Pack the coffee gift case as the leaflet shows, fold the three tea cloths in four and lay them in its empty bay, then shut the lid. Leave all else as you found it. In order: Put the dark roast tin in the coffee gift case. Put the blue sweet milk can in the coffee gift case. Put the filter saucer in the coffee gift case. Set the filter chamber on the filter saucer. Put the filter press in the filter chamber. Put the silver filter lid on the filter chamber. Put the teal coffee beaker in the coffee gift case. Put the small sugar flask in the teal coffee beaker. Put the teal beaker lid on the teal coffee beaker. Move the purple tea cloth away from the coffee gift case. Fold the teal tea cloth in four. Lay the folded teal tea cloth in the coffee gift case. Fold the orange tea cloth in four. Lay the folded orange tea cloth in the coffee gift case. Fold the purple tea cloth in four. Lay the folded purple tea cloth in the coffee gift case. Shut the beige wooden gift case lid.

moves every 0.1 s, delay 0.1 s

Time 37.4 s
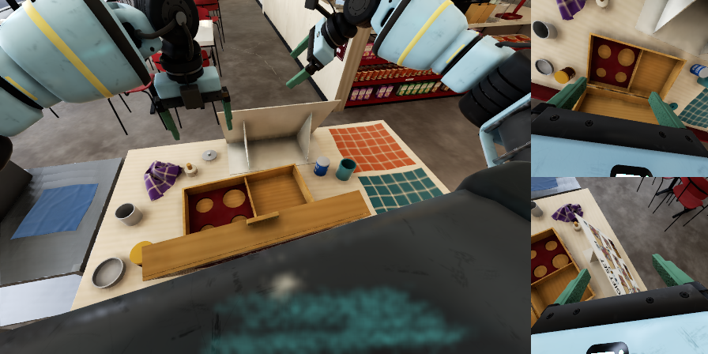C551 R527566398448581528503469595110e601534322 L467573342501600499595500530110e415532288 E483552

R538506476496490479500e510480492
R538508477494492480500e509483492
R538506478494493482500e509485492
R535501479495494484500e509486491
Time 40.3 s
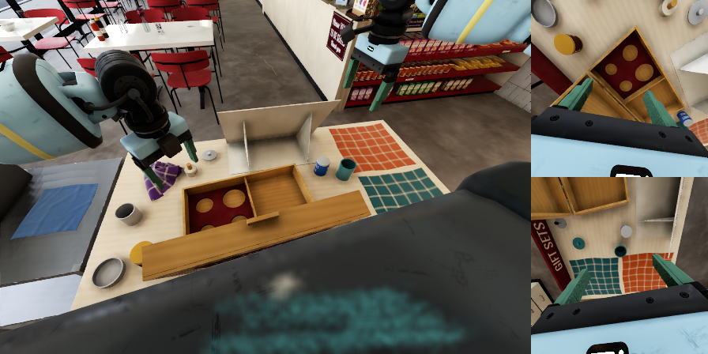C551 R566569375500600500469500595110e611520313 L448592323501600500550500586090e390542274 E483552

L485516484500483500500
L485516484500483500500
L484516485500483500500
L484516485500483500500
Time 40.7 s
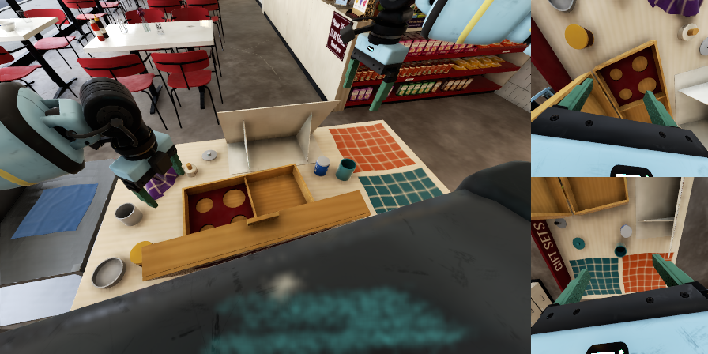C551 R566569375500600500469500595110e611520313 L442599317501600500529500596090e383546267 E483552

L485516484499483500500
L485515484500483500500
L484516485500483500500
L484516485500483500500e487504482
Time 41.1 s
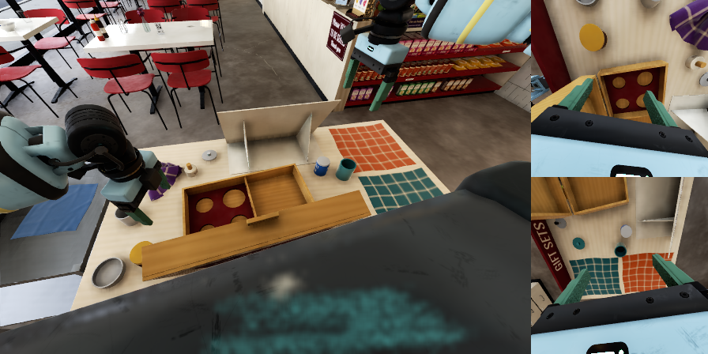C551 R566569375500600500469500595110e611520313 L435605310500600500504500600090e377550260 E483552

L484516484500483500500
L485515485500483500500
L484516485500483500500
L484516484500483500500
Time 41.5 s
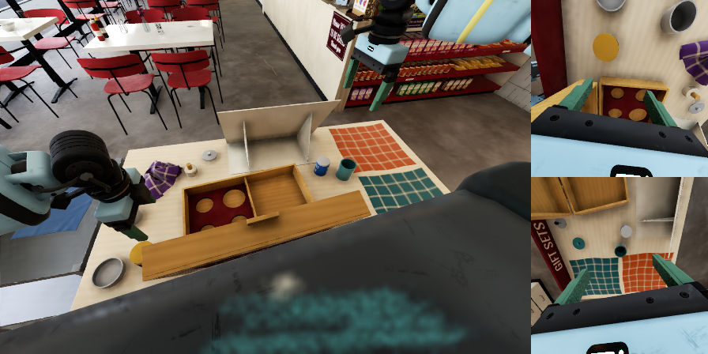C551 R566569375500600500469500595110e611520313 L427613303500600500474500597090e372552251 E483552

L484516484500483500500
L484516484500483500500
L485516484500483500500
L486515486500484500500
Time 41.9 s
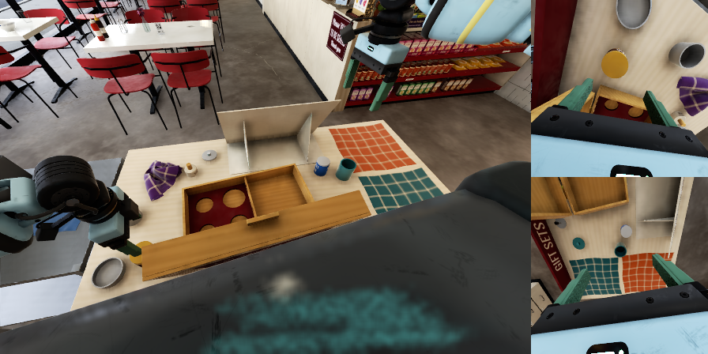C551 R566569375500600500469500595110e612520313 L421619296500600500453500588090e367555242 E483552

L491509491500490500500
hold
hold
hold
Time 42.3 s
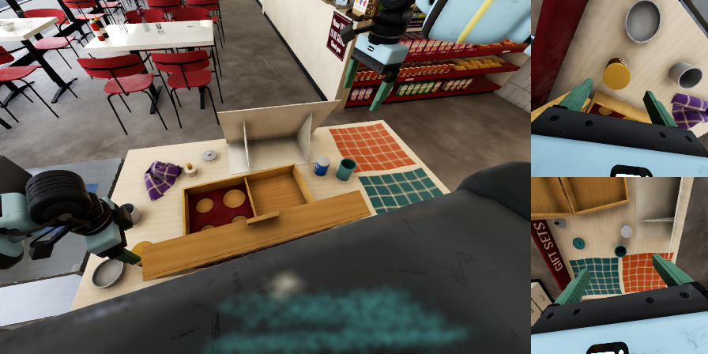C551 R566569375500600500469500595110e611520313 L419622294500600500445500583090e366556239 E483552

hold
L500514500
L500528499
L501534497
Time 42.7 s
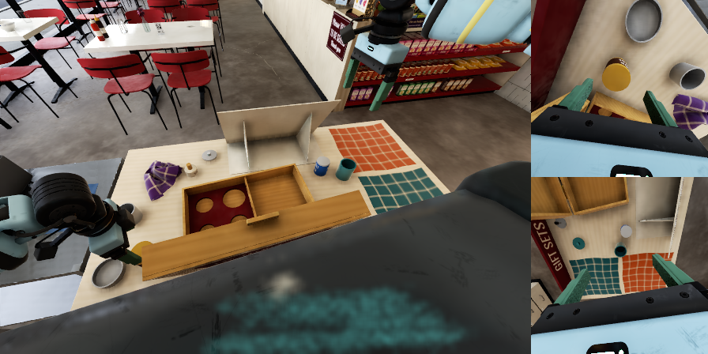C551 R566569375500600500469500595110e611520313 L419628294500600500445500583090e367558239 E483552

L501532497e503510502
L501532498
L501530498
L500519498
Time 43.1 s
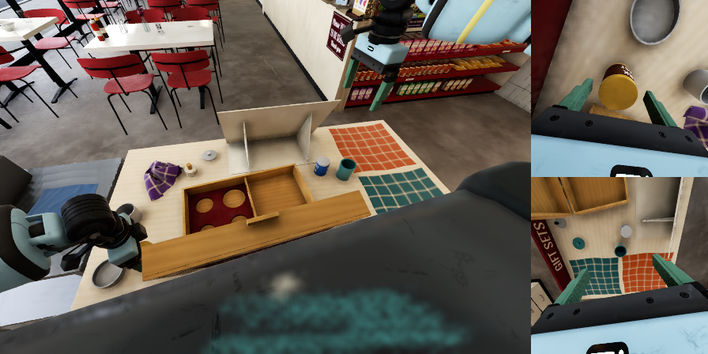C551 R566569375500600500469500595110e611520313 L419643293500600500445500584090e368564240 E483552

hold
hold
L500500500500500500494
hold
hold
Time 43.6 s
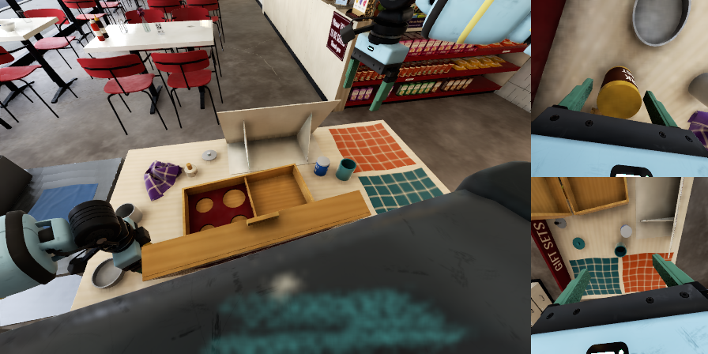C551 R566569375500600500469500595110e611520313 L419643293500600500445500584084e369564240 E483552

L500500500500500500494
hold
L500500500500500500494
hold
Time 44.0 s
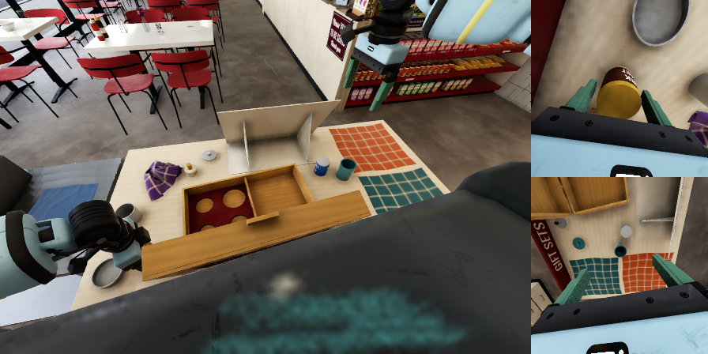C551 R566569375500600500469500595110e611520313 L419643293500600500445500584072e369564240 E483552

L500500500500500500494
hold
L500500500500500500494
hold
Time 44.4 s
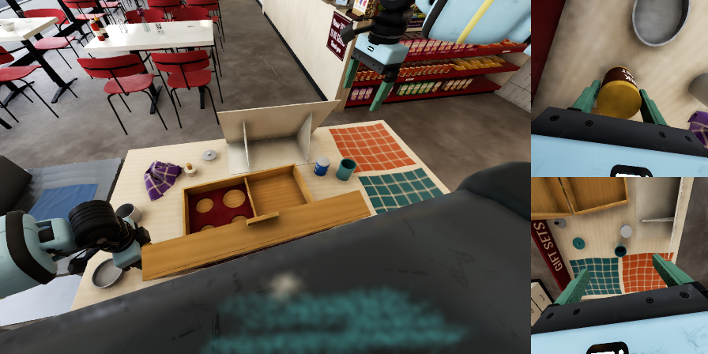C551 R566569375500600500469500595110e611520313 L419643293500600500445500584060e369564240 E483552

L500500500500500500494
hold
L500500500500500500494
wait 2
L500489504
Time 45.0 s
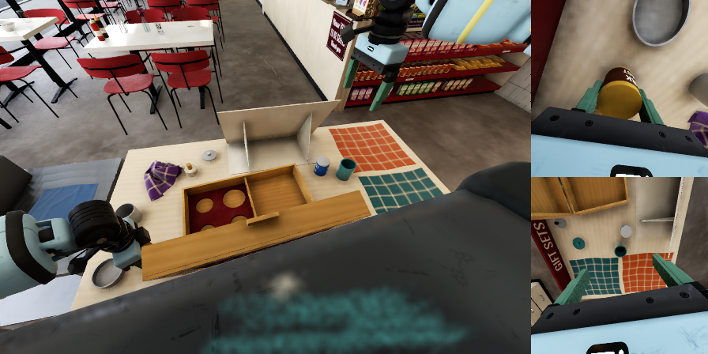C551 R566569375500600500469500595110e611520313 L419643293500600500445500584059e369564240 E483552

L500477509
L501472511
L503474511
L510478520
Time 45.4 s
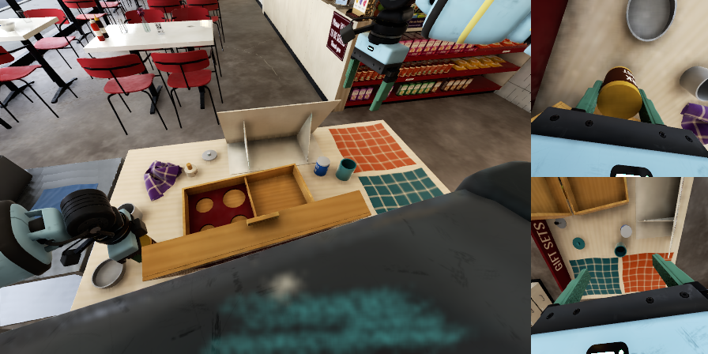C551 R566569375500600500469500595110e611520313 L420633297500600500445500584060e369561242 E483552

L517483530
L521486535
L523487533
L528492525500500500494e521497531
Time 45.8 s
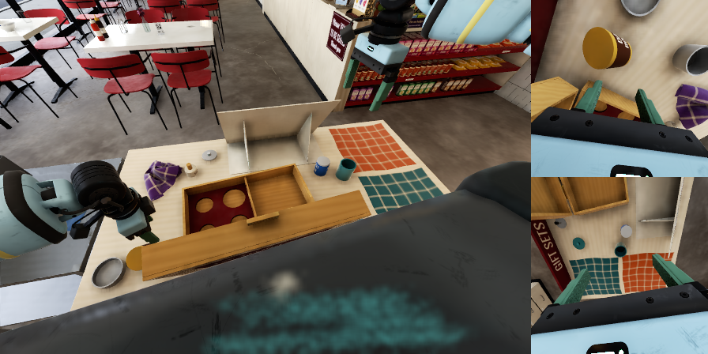C551 R566569375500600500469500595110e611520313 L427627309500600500445500584053e376560256 E483552

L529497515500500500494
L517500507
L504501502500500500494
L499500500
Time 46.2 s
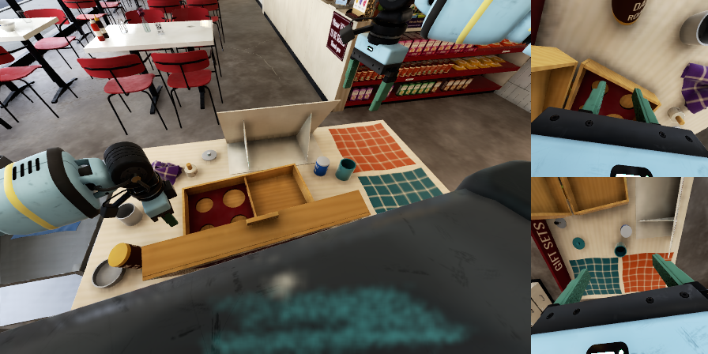C551 R566570375500600500469500595110e611521313 L436626315500600499445500584042e381560263 E483552

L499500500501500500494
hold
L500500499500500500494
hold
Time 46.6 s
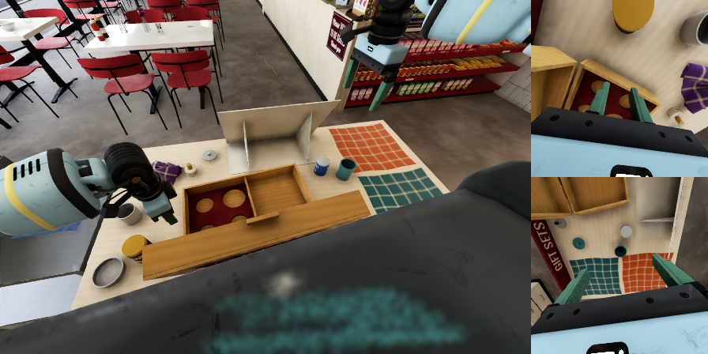C551 R566569375500600500469500595110e611520313 L436626315500600500445500584030e381560262 E483552

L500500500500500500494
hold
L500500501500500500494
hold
